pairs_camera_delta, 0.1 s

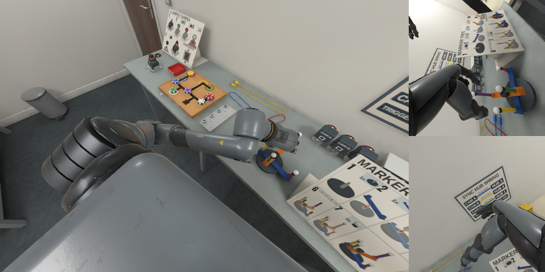R 489 -26 173, -17 -49 85, 98 -4 17, 96, tips 17 -13 122, 29 106 123, 6 107 125, -18 107 121. L 270 26 495, 34 6 94, -89 -29 34, 38, tips 16 -8 123, 27 -82 125, 6 -44 71, -13 -40 64. Base. Head 37 57. Camera 632, 0 -54 -84

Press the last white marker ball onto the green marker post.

R: position x=-1 y=+0 z=+0 thumb thumb_x=+0 thumb_y=+0 thumb_z=+0 | L: position x=-18 y=-46 z=+7 rotation rx=-0.1 ry=+0.0 rz=+0.0 grip=+2 thumb thumb_x=+0 thumb_y=+0 thumb_z=+0 index index_x=+0 index_y=-2 index_z=+0 middle middle_x=+0 middle_y=+0 middle_z=+4 ring ring_x=+0 ring_y=+0 ring_z=+2 | base forward=+0 left=+0 turn_left=+0.0
